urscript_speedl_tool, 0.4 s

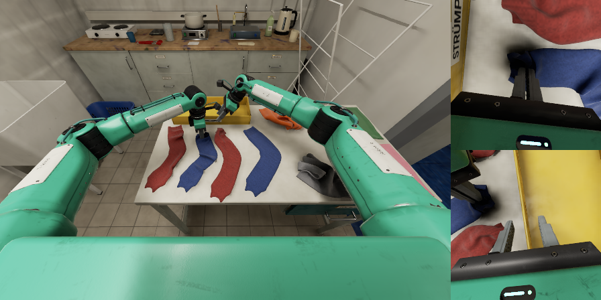R -32 505 623, -57 82 0, 0 0 100, 42. L -116 541 517, 1 100 -2, 21 -2 -98, 3. Base. Head 0 52. Camera 1426, 0 79 62, 100 0 0

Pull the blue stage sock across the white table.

speedl(in_tool([0.002, -0.029, -0.110, -0.03, -0.07, 0.04]), a=5) # right
rq_move(158) # right
speedl(in_tool([0.000, 0.000, 0.000, 0.00, 0.00, 0.00]), a=5) # left
rq_move(255) # left
set_base([0.000, 0.000, 0.000])
set_head([0.00, 0.00])
